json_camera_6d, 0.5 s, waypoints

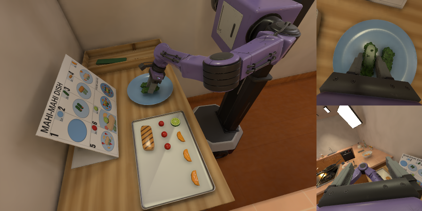R 77 -464 432, -12 81 -58, -98 1 21, 94. L -46 -95 804, -34 67 66, -22 -74 64, 39. Camera 593, -7 -64 -77
{"right": {"position": [0.077, -0.464, 0.432], "rotation": [-0.177, -0.588, -0.789, -0.977, 0.009, 0.213], "gripper": 0.094}, "left": {"position": [-0.046, -0.095, 0.804], "rotation": [-0.914, -0.077, -0.399, -0.217, -0.737, 0.640], "gripper": 0.039}}

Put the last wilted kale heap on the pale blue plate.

{"right": {"position": [0.077, -0.464, 0.432], "rotation": [-0.176, -0.588, -0.789, -0.977, 0.008, 0.212], "gripper": 0.094}, "left": {"position": [-0.045, -0.087, 0.814], "rotation": [-0.913, -0.077, -0.400, -0.218, -0.738, 0.639], "gripper": 0.038}}
